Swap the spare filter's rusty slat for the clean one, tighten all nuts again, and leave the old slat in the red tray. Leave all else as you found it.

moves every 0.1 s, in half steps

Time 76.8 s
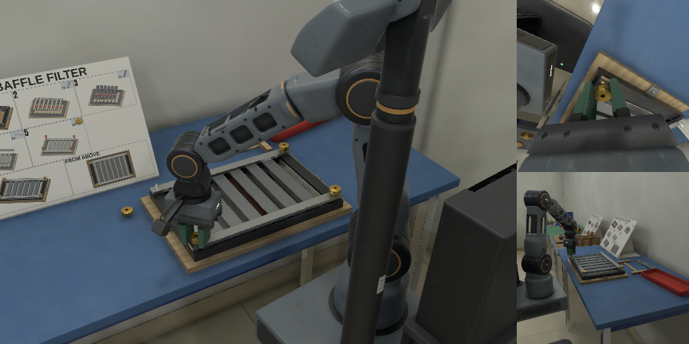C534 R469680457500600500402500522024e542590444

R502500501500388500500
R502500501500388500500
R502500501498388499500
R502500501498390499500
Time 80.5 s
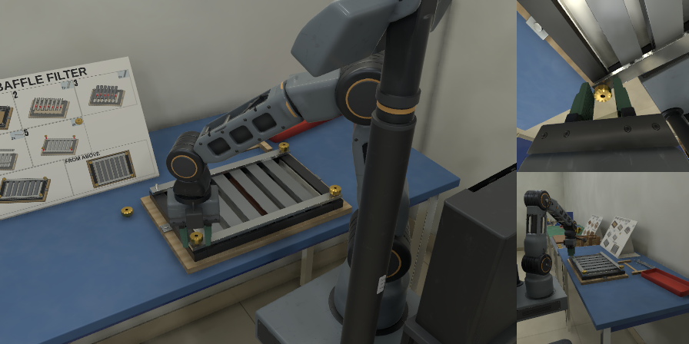C534 R469681458500600500599500512033e542590444

R500498500500612500500
R500498500502612501500
R500500500502612501500
R500500500500610500500
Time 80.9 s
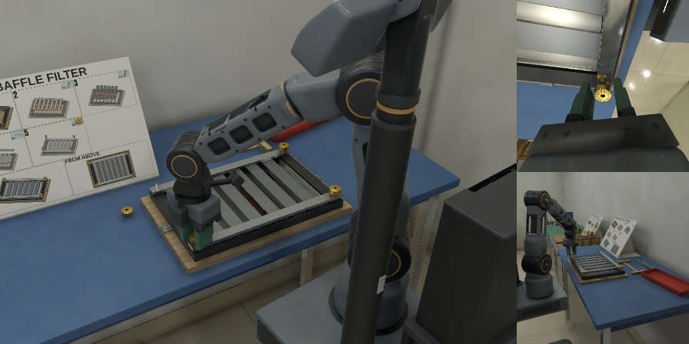C534 R469680457500600500567500426033e542590444

R500500500500602500467
R500500500500564500500
R502500501500524500500
hold
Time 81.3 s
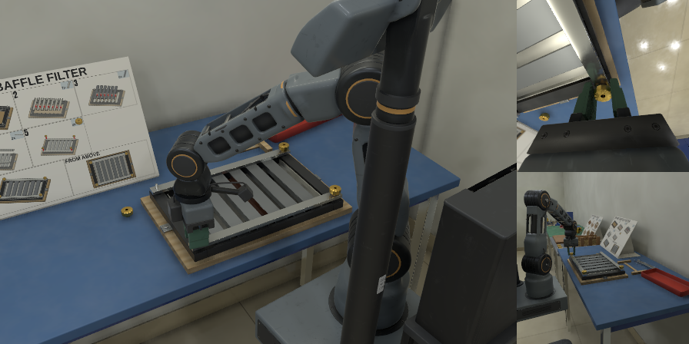C534 R469680458500600500533500405024e542590444

R500500500
hold
R500500500500492500500
R500500500500452500500
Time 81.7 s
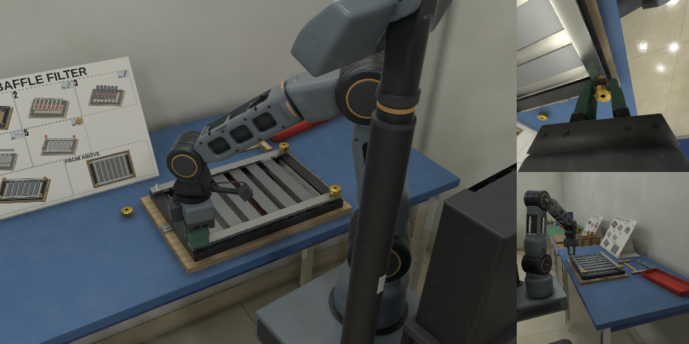C534 R469680458500600500539500408024e542590444

R500500500500410500500
R500500500500392500500
R500500500500390500500
R500500500498388499500
